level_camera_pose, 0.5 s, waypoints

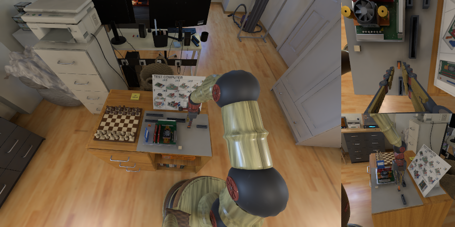R 144 864 489, -1 100 -1, 1 1 100, 24. Camera 965, 0 84 55, 100 0 0
R536716372499600499501501600024

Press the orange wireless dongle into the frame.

R537722373500600500506500600024
